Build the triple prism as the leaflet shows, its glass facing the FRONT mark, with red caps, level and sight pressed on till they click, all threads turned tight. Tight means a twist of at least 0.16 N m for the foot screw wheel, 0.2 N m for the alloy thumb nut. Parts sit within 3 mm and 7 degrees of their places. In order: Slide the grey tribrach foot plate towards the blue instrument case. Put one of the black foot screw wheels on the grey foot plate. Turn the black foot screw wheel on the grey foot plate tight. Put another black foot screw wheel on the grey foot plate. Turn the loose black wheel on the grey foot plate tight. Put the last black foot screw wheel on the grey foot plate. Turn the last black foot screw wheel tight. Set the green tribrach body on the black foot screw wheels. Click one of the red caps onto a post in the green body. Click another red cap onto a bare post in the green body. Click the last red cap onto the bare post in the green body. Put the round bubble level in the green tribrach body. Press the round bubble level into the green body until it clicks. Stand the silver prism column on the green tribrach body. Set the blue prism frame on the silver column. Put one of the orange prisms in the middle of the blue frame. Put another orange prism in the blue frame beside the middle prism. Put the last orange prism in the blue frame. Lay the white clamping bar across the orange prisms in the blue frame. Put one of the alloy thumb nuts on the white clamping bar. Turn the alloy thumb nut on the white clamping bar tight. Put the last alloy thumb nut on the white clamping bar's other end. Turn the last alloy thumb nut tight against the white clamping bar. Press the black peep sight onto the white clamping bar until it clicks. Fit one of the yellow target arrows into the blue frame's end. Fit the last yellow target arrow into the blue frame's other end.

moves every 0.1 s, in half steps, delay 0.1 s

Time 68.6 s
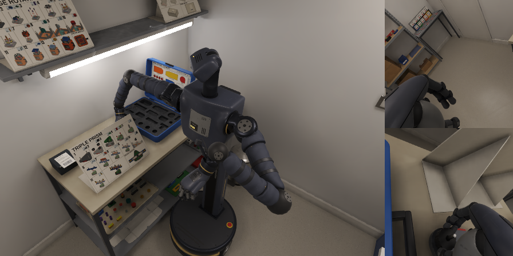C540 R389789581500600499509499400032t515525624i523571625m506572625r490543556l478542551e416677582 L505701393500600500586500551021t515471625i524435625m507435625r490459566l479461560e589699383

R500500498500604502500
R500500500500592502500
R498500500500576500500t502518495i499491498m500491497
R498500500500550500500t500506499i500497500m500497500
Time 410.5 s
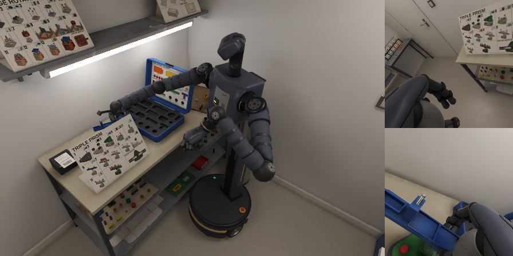C540 R375762579499600502450498587036t515521624i523571626m507571625r490543556l478542551e453706605 L507701456500600500598500520021t515471625i524435625m507435625r490459566l479461560e583698421

Rt500497500i500504500m500504500
Rt500494500i500506500m500506500r500499502l500499501
Rt500495500i500504500m500504500r501497503l501497503
Rt500497500r500498506l500499504
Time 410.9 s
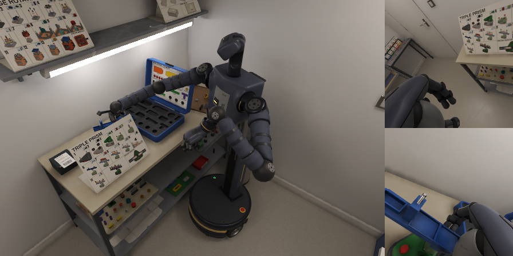C540 R375763579499600502450498587046t515516624i523577626m507577625r490542557l478541552e453706605 L507701456501600500598499520021t515471625i524435625m507435625r490459566l479461560e583698421

Rr500499504l501499503
Rl500501504
Rr500500502l501499504
Rt500501500r500500502l501499504
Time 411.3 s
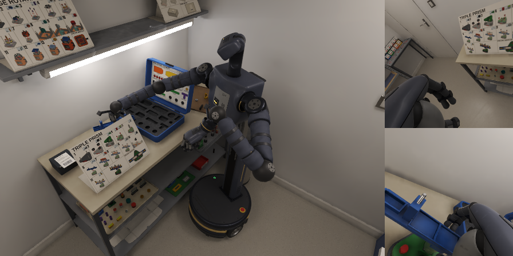C540 R375763579499600502450498587048t515515624i523577626m507578625r490540562l478540557e453706605 L507701456501600500598499520021t515471625i524435625m507435625r490459566l479461560e583698421

Rr500500502
Rr500500502
R500490502r500500502l500500501
R500472502r500500502
R500462500502496501500
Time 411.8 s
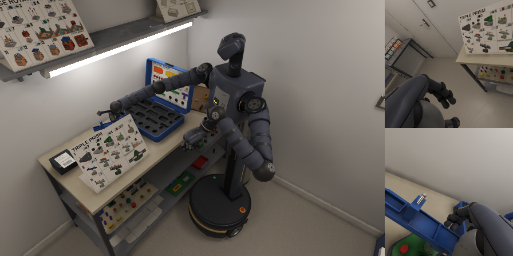C540 R375762579499600502450498587047t515516624i523577626m507578625r490540565l479539559e453706605 L507701456501600500598499520021t515471625i524435625m507435625r490459566l479461560e583698421

R501462498507488503500
R501456498512476505500t500494500i500506500m500506500e500482533
R502444500514462509500e502476551
R507432503517454510500
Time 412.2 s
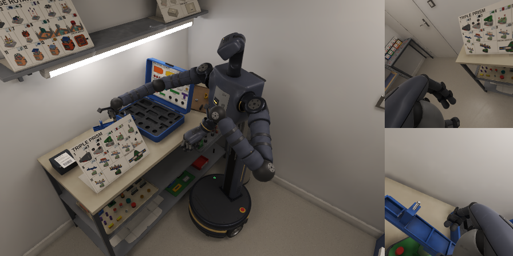C540 R375752579495600508440491579052t515514624i523580626m507580625r490540566l479539560e453701612 L507701456501600500598499520021t515471625i524435625m507435625r490459566l479461560e583698421

R515428505515456511500
R522426507510460508500
R527424510507462504500
R532424513503466503500
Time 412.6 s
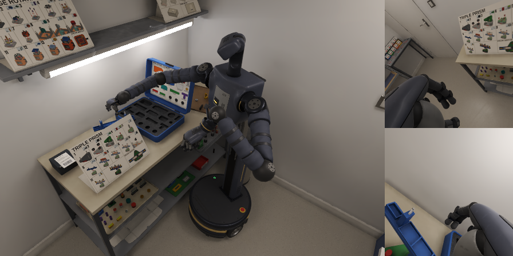C540 R378738580486598514421480558058t515510624i523583626m507583625r490540566l479539560e455697623 L507701456501600500598499520021t515471625i524435625m507435625r490459566l479461560e583698421

R534430515500472500500
R535438516498478499500
R532448515496484499500
R529454512496486499500
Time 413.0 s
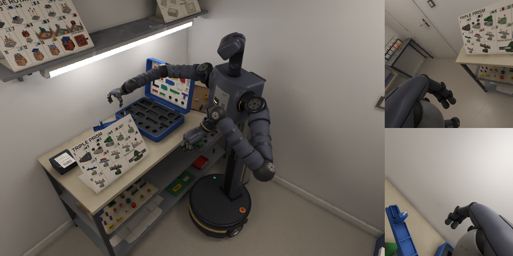C540 R385722584481598511410478538058t515510624i523583626m507583625r490540566l479539560e460690639 L507701456501600500598499520021t515471625i524435625m507435625r490459566l479461560e583698421

R529456510495488497500e519470539
R531454511491490498500e521470538
R536450512489490498500
R542442513487492497500
